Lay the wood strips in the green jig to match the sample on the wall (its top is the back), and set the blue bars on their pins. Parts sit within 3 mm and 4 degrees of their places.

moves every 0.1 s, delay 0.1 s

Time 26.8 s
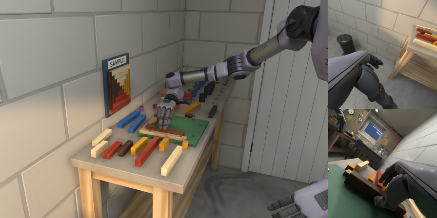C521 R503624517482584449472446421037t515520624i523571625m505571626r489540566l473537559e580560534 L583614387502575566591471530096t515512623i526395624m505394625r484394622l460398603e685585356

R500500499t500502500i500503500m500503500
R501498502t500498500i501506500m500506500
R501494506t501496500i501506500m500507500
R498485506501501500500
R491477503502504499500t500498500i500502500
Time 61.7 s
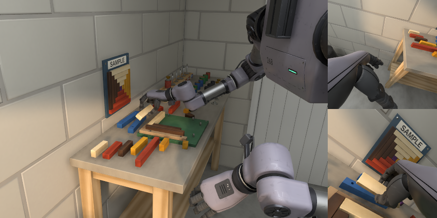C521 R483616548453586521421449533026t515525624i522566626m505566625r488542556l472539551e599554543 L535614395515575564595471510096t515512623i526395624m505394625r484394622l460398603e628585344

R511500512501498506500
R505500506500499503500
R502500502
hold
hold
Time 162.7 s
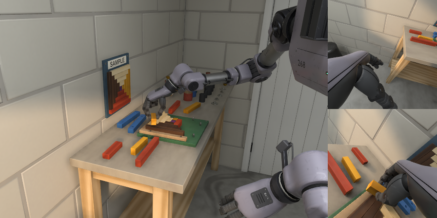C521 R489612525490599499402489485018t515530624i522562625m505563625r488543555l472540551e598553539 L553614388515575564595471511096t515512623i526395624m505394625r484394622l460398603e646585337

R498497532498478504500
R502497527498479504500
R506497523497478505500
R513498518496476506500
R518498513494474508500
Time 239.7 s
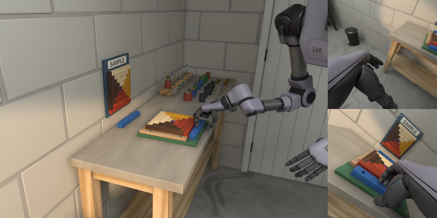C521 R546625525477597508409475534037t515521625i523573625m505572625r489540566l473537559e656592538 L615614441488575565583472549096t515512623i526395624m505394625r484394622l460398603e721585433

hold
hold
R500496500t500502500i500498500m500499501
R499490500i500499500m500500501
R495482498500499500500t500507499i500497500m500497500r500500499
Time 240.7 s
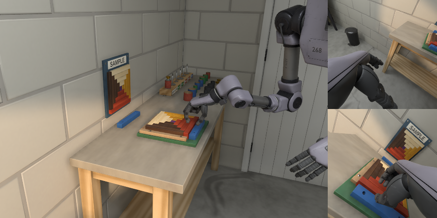C521 R528617517482598505405482526029t515525624i523570625m505569626r489540566l473537559e634597534 L615614441488575565583472549096t515512623i526395624m505394625r484394622l460398603e721585433

R445498475499492495500t500499500
R443498475499491495500
R443498475499491495500
R443498475499492495500
R443498474499492495500
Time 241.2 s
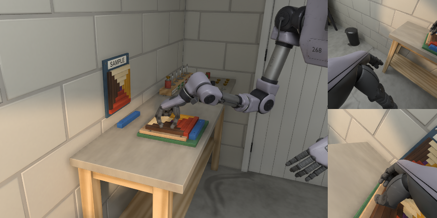C521 R499617505492600501401492512030t515525624i522569626m505569626r489540566l473537560e602594526 L616614441488575565583472549096t515512623i526395624m505394625r484394622l460398603e721585433

R444498474499492495500
R455499480500493496500
R466500485500495497500
R477500489500496498500
R484500492
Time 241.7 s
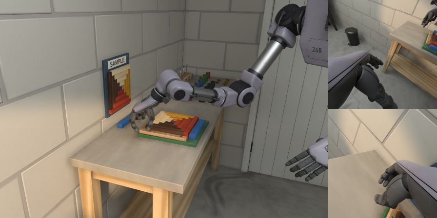C521 R478616495500600500400500501030t515525624i522569626m505569626r489540566l473537560e579583517 L615614441488575565583472549096t515512623i526395624m505394625r484394622l460398603e721585433

R492500496500499500500
hold
hold
hold
B501500496
B507500485
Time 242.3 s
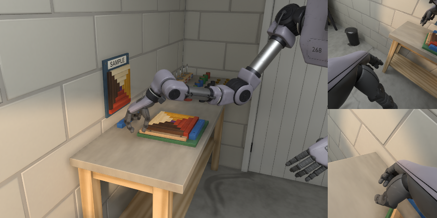C521 R476616495500600500400500500030t515525624i522569626m505569626r489540566l473537560e577582516 L615614441488575565583471548096t515512623i526395624m505394625r484394622l460398603e721585433

B515501468
B523502452
B528502440
B532502432
B533501429
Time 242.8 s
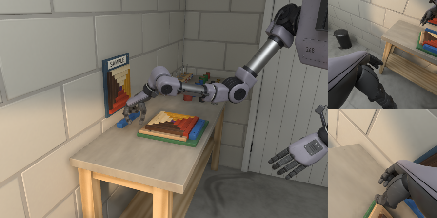C521 R470616521500600500402500517030t515525624i522569626m505569626r489540566l473537560e574582524 L599614444499575566590472533096t515512623i526395624m505394625r484394622l460398603e701585418

B534501428
B531501434
B525502445
B519502459
B511501476
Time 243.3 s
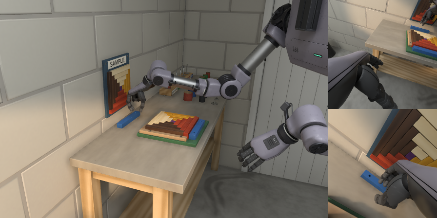C521 R470616554500600500408500538030t515525624i522569626m505569626r489540566l473537560e572582535 L578614452514575565595472513096t515512623i526395624m505394625r484394622l460398603e673585404

hold
R501501500
hold
hold
hold
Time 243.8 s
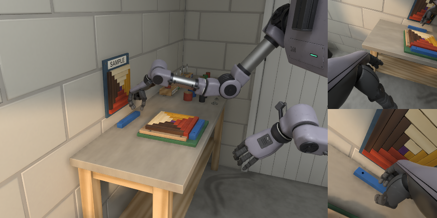C521 R470616556500600500408500540030t515525624i522569626m505569626r489540566l473537560e572582536 L577614453514575564595471512096t515512623i526395624m505394625r484394622l460398603e671585403

hold
R501502503
R502504506500501500500
R503507506
R502509504
hold
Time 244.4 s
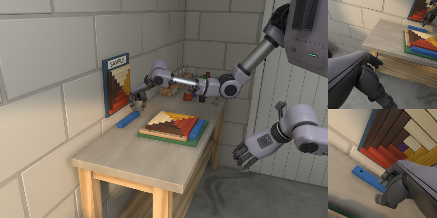C521 R471618558500600500409500540030t515525624i522569626m505569626r489540566l473537560e573582537 L577614453514575564595472512096t515512623i526395624m505394625r484394622l460398603e671585403

hold
R500500500
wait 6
Rt504502500i500504500m500501500
Rt529515497i502518500m500512503r500499506l500500501
Rt547535485i505546492m500534503r500507531l500499513
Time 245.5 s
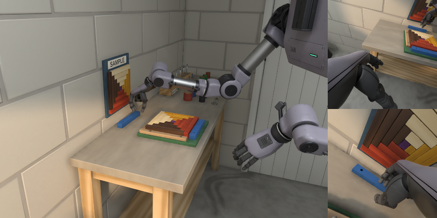C521 R471619559500600500409500540031t525528624i523576626m505573627r489539568l473537560e573582537 L577614453514575564595472512096t515512623i526395624m505394625r484394622l460398603e671585403

Rt544552469i506561478m500563490r497547552l496522539
Rt517558458i505547476m500561480r492598527l487566536
Rt492545466i503525481m500543476r492588500l483580509
Rt486524482i502518484m500526480l488556488
R492494502t495506497i501509492m500514489l496516491
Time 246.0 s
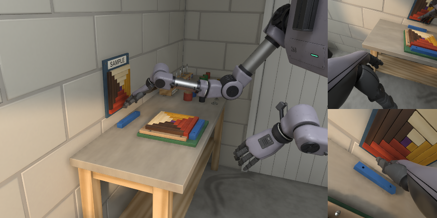C521 R473621558501600500409501541019t560600577i529631609m505635618r481633608l457614593e574583537 L578615452515575564595471512096t515512623i526395624m505394625r484394622l460398603e671585403

Rt496497505i500502499m500490504r500496503l500502498
Rt492489513i499492506m500435504r505450514l504482510
Rt483484515i499488508m500407468r508410487l513440506
Rt477482512i499487507m500428440r506418450l516424473
Rt483487508r503459444l510447453
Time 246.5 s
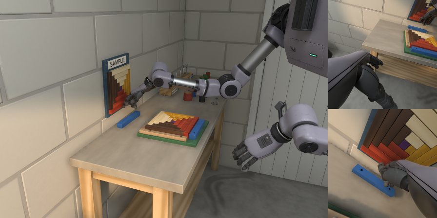C521 R471619558500600500409500541000t542585593i527617618m505542588r489543594l471552595e573582537 L577614453514575564595472512096t515512623i526395624m505394625r484394622l460398603e671585403

Rt491495500i499493503l503483461
Rt497498500m500500494l500499485
Rt499499499m500501498r500501494l500501495
R499503500t499499500
R498508501m500500499r500501497
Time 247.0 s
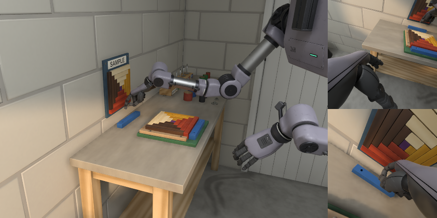C521 R471619558500600500409500540000t533578594i526610621m505540564r489537559l473536554e573582537 L577614453514575564595472512096t515512623i526395624m505394625r484394622l460398603e671585403

R496515501
R495521502
R495523502
R496519502
R497514502
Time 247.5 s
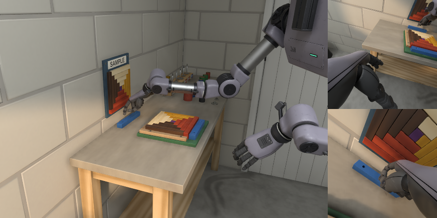C521 R469629559500600500409500540000t533578594i526610621m505540564r489537559l473537554e571581537 L577614453514575564595472512096t515512623i526395624m505394625r484394622l460398603e671585403

R498510501
R502507500
R509503496
R513501494
R513501494
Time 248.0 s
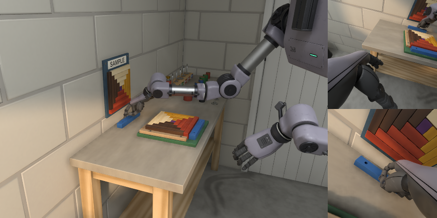C521 R471632558500600500409500541000t533578594i526610621m505540564r489537559l473537554e574583536 L577614453515575564595471512096t515512623i526395624m505394625r484394622l460398603e671585403

R510500495
R510500496i500499501
R509500496
R509501497
R506498497
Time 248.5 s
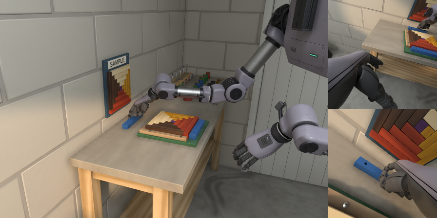C521 R476632556500600500409500541000t533578594i526610621m505540564r489537559l473537554e579586535 L577614453515575564595471512096t515512623i526395624m505394625r484394622l460398603e671585403

R502494499
R498486501
R498479501
R499472501
R500471500i500501500
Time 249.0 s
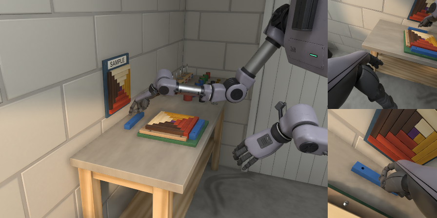C521 R476624556500600500409500541000t533578594i526610622m505540564r489537559l473537554e579586536 L577614453514575564595472512096t515512623i526395624m505394625r484394622l460398603e671585403

R500477500
hold
R500497500
hold
hold
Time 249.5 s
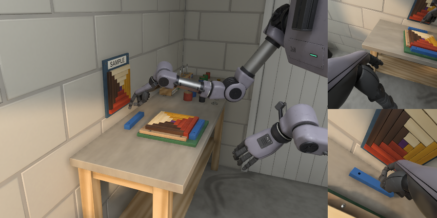C521 R476618556500600500409500540000t533578594i526611622m505540564r489537559l473537554e578585536 L577614453514575564595472512096t515512623i526395624m505394625r484394622l460398603e671585403

Rt500498502i500499500m500500501
Rt499485515i500498501m500499513
Rt494456530i500497502m500510541r500501502l500500501
Rt489434528i500496502m500541556r500501504l500500503
Rt485429512m500564543r500502506l500500504
Rt488453500i500498501m500553518r500502505l500501504
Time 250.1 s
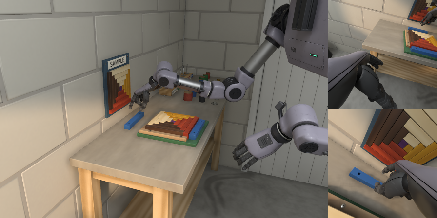C521 R476618556500600500409500540046t525525627i526606624m505564618r489538562l473537556e578585536 L577614453514575564595472512096t515512623i526395624m505394625r484394622l460398603e671585403

Rt493475496m500527502
Rm500510499
hold
R499500500t500506501i500497501m500496500
R498500500t500510501i499493501m500491500
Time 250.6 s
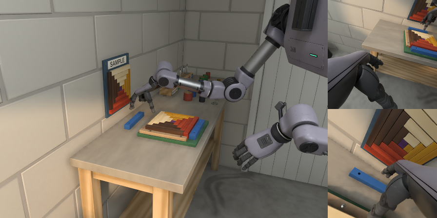C521 R476618556500600500409500540096t515489623i526606624m505606625r489540566l473537559e578585536 L577614453514575564595472512096t515512623i526395624m505394625r484394622l460398603e671585403

R496499500500499501500t500512501i499491501m500488500
R496499500t500511500i499491500m500489500
R496500501501499501500t500510500i499491500m500489500
R497500501501499501500t500510500i499490500m500489500
R497500500500499501500t500511500i499490500m500489500
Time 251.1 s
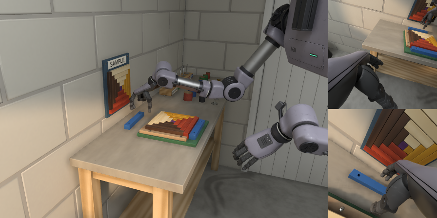C521 R474618556499600501408499539068t515507625i524591626m505588625r489540566l473537559e577585536 L577614453514575564595472512096t515512623i526395624m505394625r484394622l460398603e671585403

R496499500500499502500t500504500i499489500m500495500
R496499501t500503500i500496500m500495500
R497500501501499501500t499502500i500496500
R497500501501499501500t499503500i500497500
R496500500500499501500t500503500i500496500
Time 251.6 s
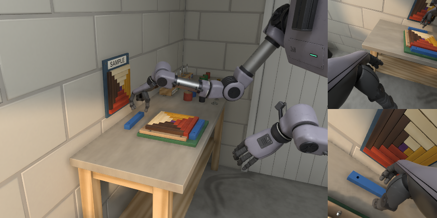C521 R473617557497600502407496538049t515515625i523579626m505578625r489540566l473537559e576584536 L577614453514575564595472512096t515512623i526395624m505394625r484394622l460398603e671585403

R496499500500499501500t500501500i500499500
R496499500500498501500
R493504501501498503500
R487513502501496504500
R487518502501496504500
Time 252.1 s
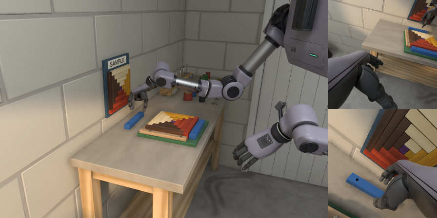C521 R469618557493600502407493535046t515516625i523577626m505577625r489540566l473537559e575584537 L577614453514575564595472512096t515512623i526395624m505394625r484394622l460398603e671585403

R493516501501498503500
R498511500
hold
R500501500
hold
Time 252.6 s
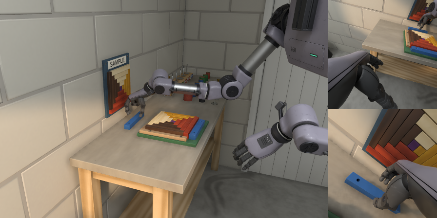C521 R466624557490599503406490532047t515516625i523577626m505577625r489540566l473538559e574583537 L577614453514575564595472512096t515512623i526395624m505394625r484394622l460398603e671585403

hold
hold
R500506500t500502500i500498500m500498500
R500512500t500505500i499494500m500495500
R500516500m500495500
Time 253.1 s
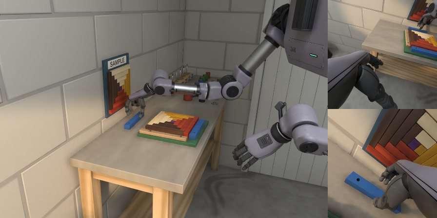C521 R467627558490599503406490532042t515518625i523575626m505575625r489540566l473538559e575584536 L577614453514575564595472512096t515512623i526395624m505394625r484394622l460398603e671585403

R499514500t500505500i499494500m500495500
R500509500t500505500i499494500m500495500
Rt500505500i499494500m500495500
Rt500505500i499493500m500495500
R500500500t500505500i500499500m500495500
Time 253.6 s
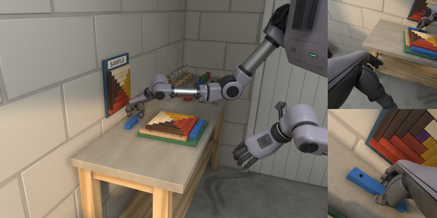C521 R466631558490599503406490532027t515525625i522566626m505567625r489540566l473538559e575583536 L577614453514575564595472512096t515512623i526395624m505394625r484394622l460398603e671585403

Rt500501499i500500499m500495500
Rt500505499i500495499m500499500
Rt501510497i499492498m500497498r500500498l500500498
Rt501515496i499491498m500495497r500500497
Rr500500497l500500497
Rr500500497
R500498500500499500500t502514497i499491498r500500497l500500498
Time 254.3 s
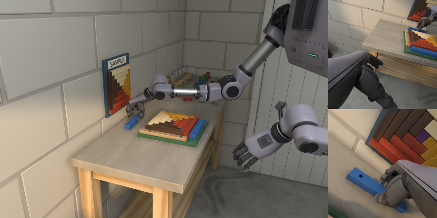C521 R467631558490599503406490532024t514527624i522565626m505565625r489540563l473538557e575584536 L577614453514575564595472512096t515512623i526395624m505394625r484394622l460398603e671585403

R501488500r500500497l500500498
R505477501500497501500
R516470504500488503500r500501497l500501498
R529470507501479504500
R537479508501473505500r500501498l500501498
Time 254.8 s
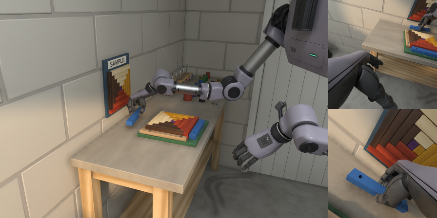C521 R471621558487599502403487521024t515526624i522564626m505565625r488541558l473538554e583587543 L577614452514575564595472512096t515512623i526395624m505394625r484394622l460398603e671585403

R538491507500472506500
R539498507499471506500r500501499l500501498
R538500508498471506500
R538500508497471506500
R538500508497472506500
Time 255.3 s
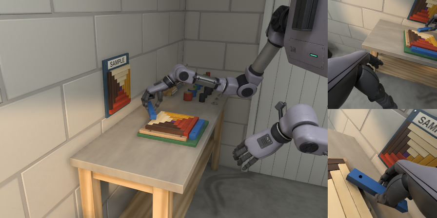C521 R490617561477597494407476472024t515526624i522564626m505565625r488542556l472539551e605585570 L577614452515575565595471512096t515512623i526395624m505394625r484394622l460398603e671585403

R537500508496472505500
R537500509495471505500
R537500510495471505500
R536500510494472504500
R536500509494472503500
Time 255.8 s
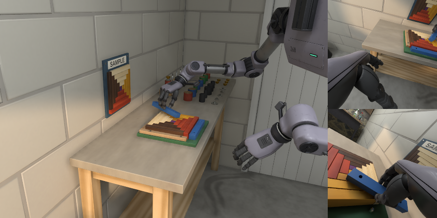C521 R509618564475594476434466433024t515526624i522564626m505565625r488542556l472539551e615565596 L577614453515575565595471512096t515512623i526395624m505394625r484394622l460398603e671585403

R534499509494473503500
R528503508494477502500
R521507506495482502500
R512511503497490501500
R506512502499495500500
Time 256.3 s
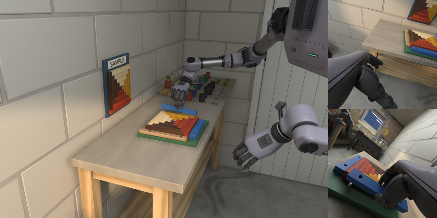C521 R524620567483590460466457416024t515526624i522564626m505565625r488542556l472539551e613562598 L577614453514575564595472512096t515512623i526395624m505394625r484394622l460398603e671585403

R502508501
hold
R500501501500500499500
R500500501
hold
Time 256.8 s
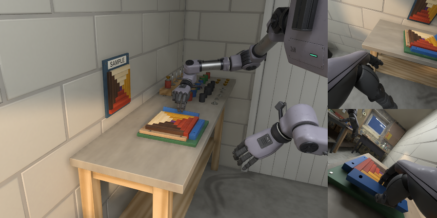C521 R525623567485590459468456416024t515526624i522564626m505565625r488542556l472539551e612564597 L577614453514575564595472512096t515512623i526395624m505394625r484394622l460398603e671585403

hold
R500500500499500499500
R501500500499500497500
R500502499
R499503498
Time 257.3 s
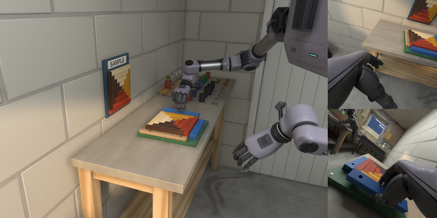C521 R525623567487590458467457416024t515526624i522564626m505565625r488542556l472539551e611564596 L577614453514575564595472512096t515512623i526395624m505394625r484394622l460398603e671585403

R499503497
R499501497
R499500497
R499500497
R500501498
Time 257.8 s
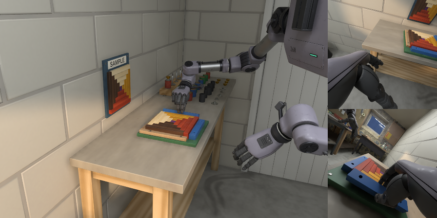C521 R525623566487590458467457416024t515526625i522564626m505565625r488542556l472539551e611565595 L577614453514575564595472512096t515512623i526395624m505394625r484394622l460398603e671585403

R500502499
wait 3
Rt501507499i500495499m500498500
Rt500501500i500499500m500499500
Rt500499500i500501500m500501500
hold
